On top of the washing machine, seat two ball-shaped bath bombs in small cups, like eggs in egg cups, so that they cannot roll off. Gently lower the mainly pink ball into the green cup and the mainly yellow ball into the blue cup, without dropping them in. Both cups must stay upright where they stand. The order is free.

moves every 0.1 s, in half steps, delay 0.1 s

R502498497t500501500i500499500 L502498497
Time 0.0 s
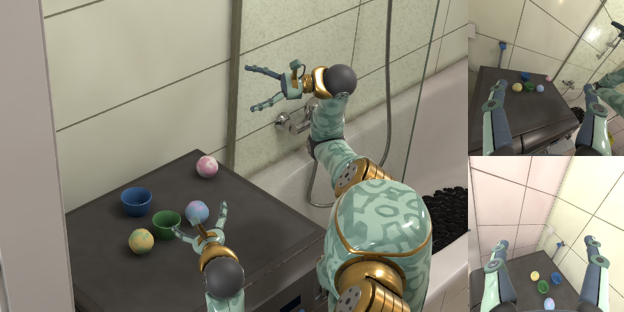C535 R516688579401507490488460591083t500451596i500549597e561741611 L493723521473507596588461527083t500550596i500451597e519772448

R493508500t500505500i500495500
R478522506500502497500
R459540512499506492500t500505500i500496500
R445556514498510486500t500504501i500494501
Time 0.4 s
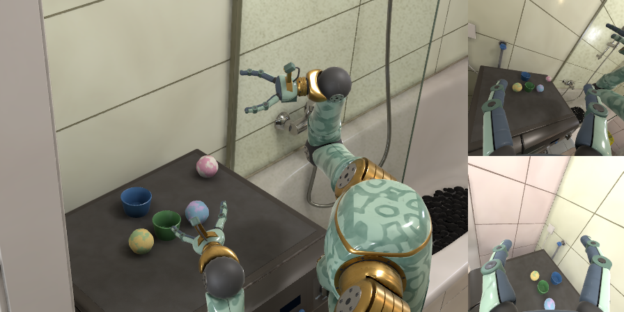C535 R512692580401509491489461591078t500455597i500544597e560743610 L493723521473507596588461527083t500550596i500451597e519772448

R439570512497514480500t500517502i500475501
R438580509495518476500t500504501i500492501
R441584509495520474500t500514500i500478499
R444586509495520474500t500491498i500513498
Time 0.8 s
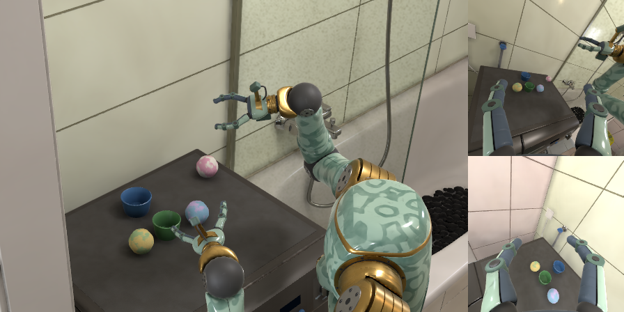C535 R499708583403524502493465593054t500465598i500530599e560751607 L493723521473507596588461527083t500550596i500451597e519772448

R447588508495520474500
R449588505495520474500
R453590503496520472500t500496499
R456592502496520472500
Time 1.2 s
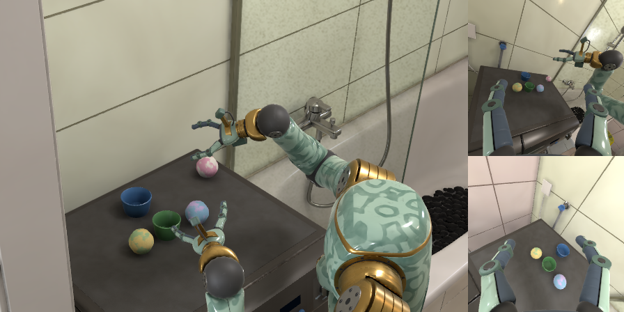C535 R487727585411543514500469595072t500458597i500541597e560754606 L493723521473507596588461527083t500550596i500451597e519772448

R459594502495520474500
R460594500496520475500
R460594500496518475500
R460594500495518474500
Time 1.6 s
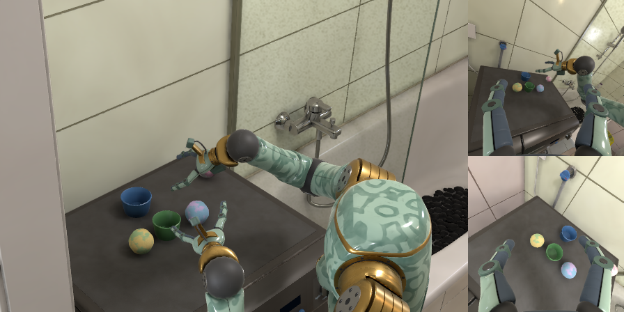C535 R479745586422558524508472596074t500458597i500542597e556758603 L493723521473507596588461527083t500550596i500451597e519772448

R462596502495520474500
R462596502495520474500
R462592504495518476500
R462588507496514482500
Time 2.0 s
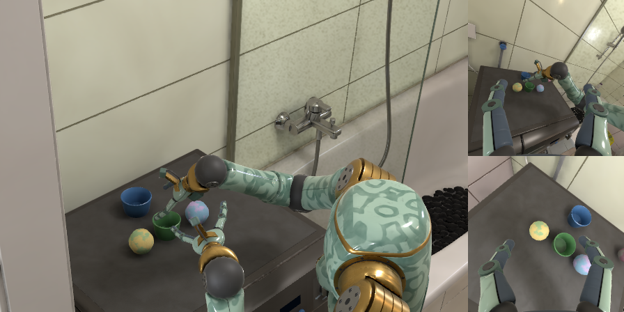C535 R469769587441574532517473595074t500458597i500542597e549764595 L493723521473507596588461527083t500550596i500451597e519772448

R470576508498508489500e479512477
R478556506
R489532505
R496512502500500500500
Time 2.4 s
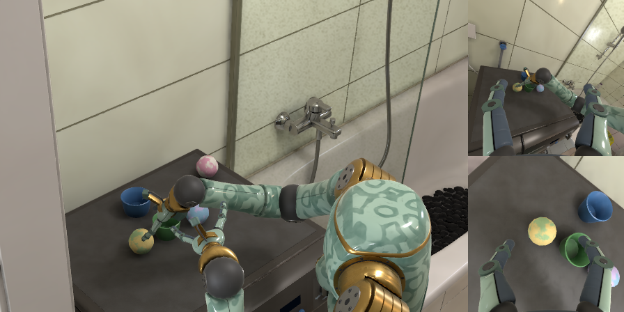C535 R463784589448579533520473594074t500458597i500542597e545767590 L493723521473507596588461527083t500550596i500451597e519772448

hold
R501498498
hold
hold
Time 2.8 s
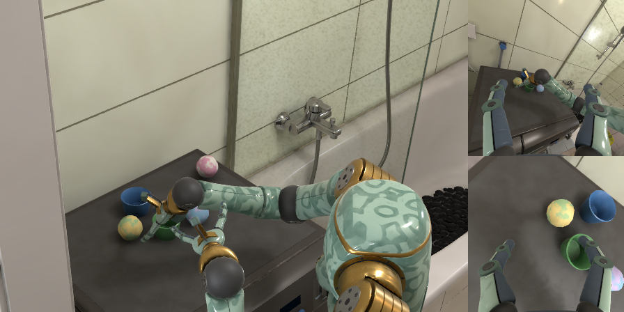C535 R463785589448579534520473594074t500458597i500542597e544768590 L493723521473507596588461527083t500550596i500451597e519772448

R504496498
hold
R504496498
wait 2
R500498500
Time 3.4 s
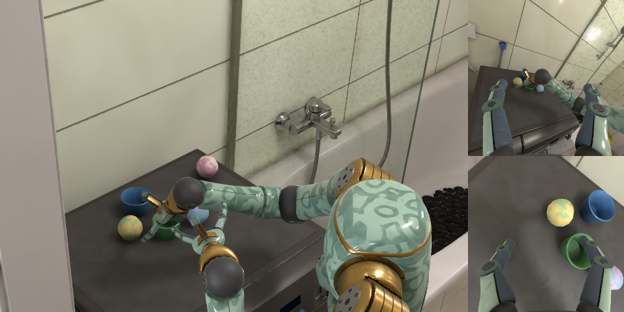C535 R463785589448579533520473594074t500458597i500542597e544768590 L493723521473507596588461527083t500550596i500451597e519772448

R492500511500502500500
R480502527
R467510545500504503500
R458518554500506503500
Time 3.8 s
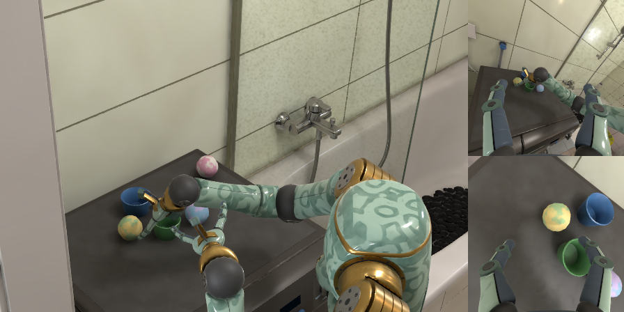C535 R460785593448579534521473594074t500458597i500542597e543767590 L493723521473507596588461527083t500550596i500451597e519772448

R461532546500506503500
R471540533502504501500t500505500i500495500
R481536519t500506500
R490524510i500495500
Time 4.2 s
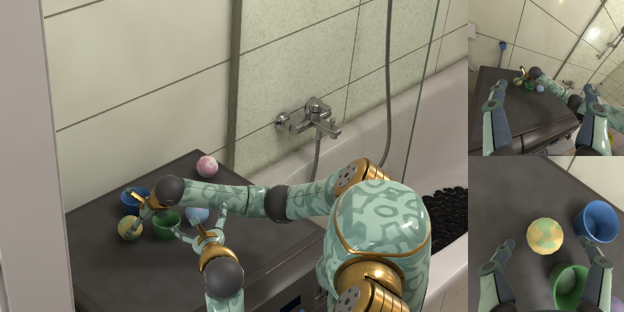C535 R452793603449578536525473593070t500460597i500540597e538765587 L493723521473507596588461527083t500550596i500451597e519772448

R495516504i500496500
R497512500t500501500i500497500
R500506500t500501500
Rt500500501i500496500
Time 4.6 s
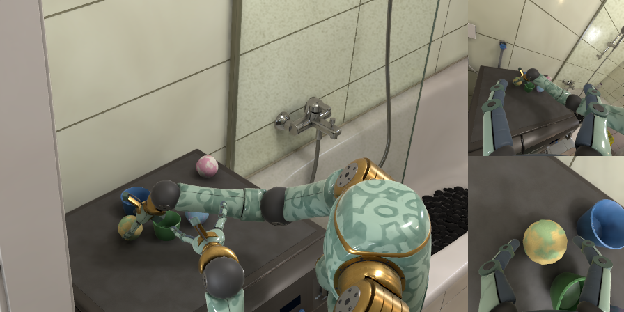C535 R450797604449578536525473593061t500464597i500536597e536766585 L493723521473507596588461527083t500550596i500451597e519772448

Rt500508500i500484499
Rt500502500i500496500
Rt500510499i500486499
Rt500517498i500477495
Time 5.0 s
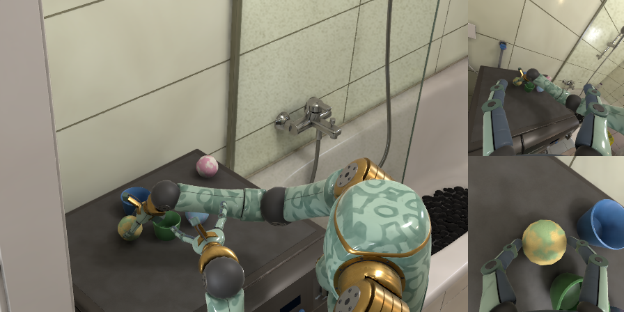C535 R450797604449578536525473593051t500467597i500528597e536766585 L493723521473507596588461527083t500550596i500451597e519772448

Rt500523495i500469490
Rt500521496
Rt500524494i500468488
R501500498500502500500t500524494i500468487
hold
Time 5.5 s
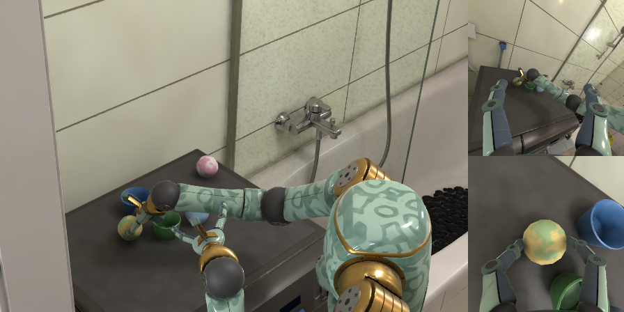C535 R450797604449578536525473593045t500470596i500526597e536766585 L493723521473507596588461527083t500550596i500451597e519772448

Ri500467487
R503496500
R503486500
R502472501499500502500
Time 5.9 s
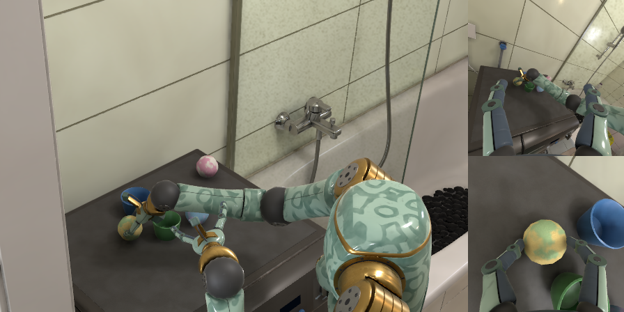C535 R450796604449578537526473593045t500471596i500526597e536766585 L493723521473507596588461527083t500550596i500451597e519772448

R502450507491504506500
R504434515482510507500
R504436538475516511500e495472521
R506450559472518512500e495468524
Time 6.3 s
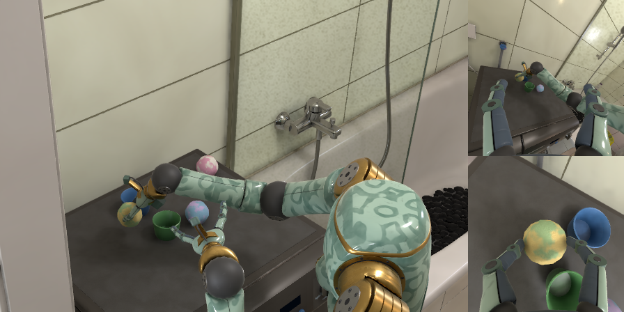C535 R450786606448579532531482593045t500471596i500526597e535763587 L493723521473507596588461527083t500550596i500451597e519772448

R507468562477516511500
R505484551484512508500
R504494528491506506500
hold
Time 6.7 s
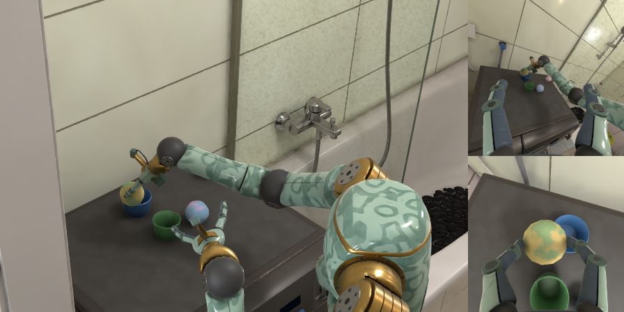C535 R451781618445580526541498591045t500471596i500526597e535758591 L493723521473507596588461527083t500550596i500451597e519772448

R503496500500500500500
hold
hold
R505500516
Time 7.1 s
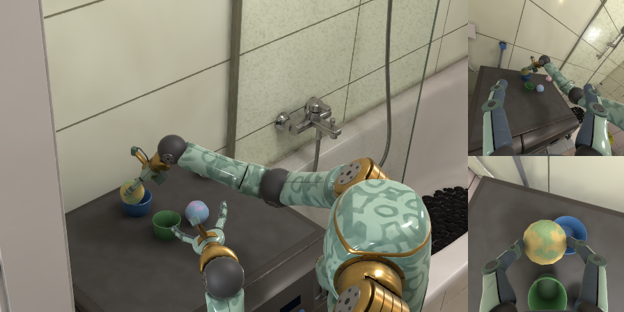C535 R451780619445580525541500591045t500471596i500526597e535758592 L493723521473507596588461527083t500550596i500451597e519772448

R506504536
R506514549
R506528546
R506538529
